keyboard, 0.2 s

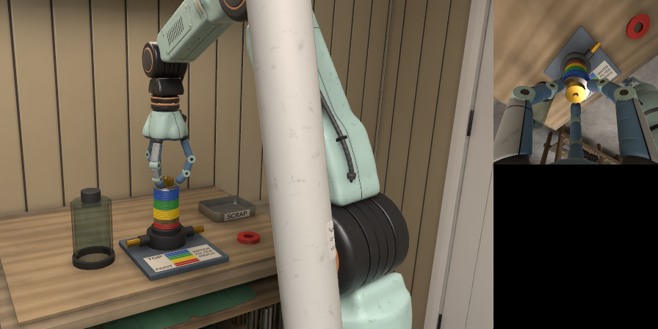R -167 279 968, 0 100 1, 72 0 -69, 41, tips 0 -29 147, 25 14 147, -25 14 147. Base. Camera 1275, 1 24 97, 100 -4 0

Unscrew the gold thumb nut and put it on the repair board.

> x10 thumb 0 5 0 index -4 -2 0 middle 5 -3 0
